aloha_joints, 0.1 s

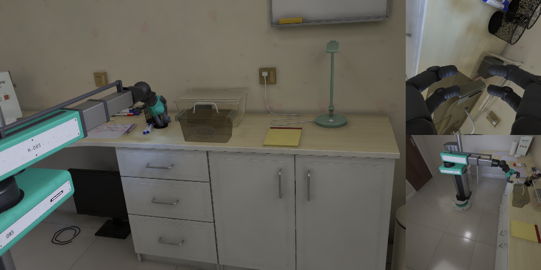R joints -80 104 134 10 -44 -38, 171 887 131, 0 73 -69, -42 63 66, 44, tips 18 -30 131, 18 30 131, -18 29 131, -18 -30 131. Torso joints 720. Camera 924 -694 695, -32 88 -36, 95 30 -10
[-1.402, 0.104, 0.134, 0.173, -0.773, -0.671, 0.35, 0.018, -0.030, 0.131, 0.018, 0.030, 0.131, -0.018, 0.029, 0.131, -0.018, -0.030, 0.131, 0.720]

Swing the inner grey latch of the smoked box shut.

[-1.410, 0.079, 0.108, 0.197, -0.675, -0.686, 0.37, 0.018, -0.032, 0.131, 0.018, 0.032, 0.131, -0.018, 0.031, 0.131, -0.018, -0.032, 0.131, 0.720]
